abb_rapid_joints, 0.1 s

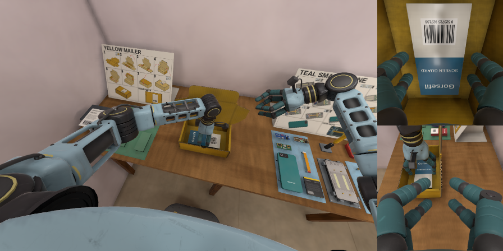R joints 49 41 -34 71 106 -87 17, 555 -189 219, 1 82 -58, 100 -2 0, 25, tips 18 -21 131, 19 21 131, -19 21 131, -19 -20 131. L joints 60 12 -80 74 61 -85 62, 479 9 35, 0 0 -100, -100 -1 0, 86, tips 18 51 131, 19 -52 131, -19 -51 131, -19 51 131. Torso joints 742. Base. Head 12 55. Camera 125 13 628, 56 12 -82, 21 -98 0
T_ROB_R: MoveAbsJ [49.1,41.0,-34.1,71.3,105.8,-87.1,16.6], vmax, fine, tool0;
T_ROB_R: g_MoveTo 25.2;
T_ROB_R: Set_thumb [18.4,-20.7,130.9];
T_ROB_R: Set_index [18.6,20.7,131.1];
T_ROB_R: Set_middle [-18.6,20.6,130.9];
T_ROB_R: Set_ring [-18.6,-20.5,130.8];
T_ROB_L: MoveAbsJ [60.2,11.5,-80.0,74.3,61.0,-85.2,61.7], vmax, fine, tool0;
T_ROB_L: g_MoveTo 86.4;
T_ROB_L: Set_thumb [18.3,50.9,130.9];
T_ROB_L: Set_index [18.6,-51.6,131.0];
T_ROB_L: Set_middle [-18.6,-51.2,131.1];
T_ROB_L: Set_ring [-18.6,51.4,131.1];
Set_torso [742.2];
Set_base [0.0,0.0,0.0];
Set_head [12.0,55.0];

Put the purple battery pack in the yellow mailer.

T_ROB_R: g_MoveTo 25.7;
T_ROB_R: Set_thumb [18.4,-20.9,130.8];
T_ROB_R: Set_index [18.6,21.1,131.2];
T_ROB_R: Set_middle [-18.6,21.0,131.0];
T_ROB_R: Set_ring [-18.6,-20.8,130.9];
T_ROB_L: MoveAbsJ [64.1,14.1,-76.7,81.4,64.2,-92.2,62.6], vmax, fine, tool0;
T_ROB_L: g_MoveTo 86.0;
T_ROB_L: Set_thumb [18.6,51.2,130.9];
T_ROB_L: Set_index [18.6,-51.7,131.0];
T_ROB_L: Set_middle [-18.6,-51.3,131.1];
T_ROB_L: Set_ring [-18.6,52.0,131.0];
Set_base [-0.1,0.0,0.0];
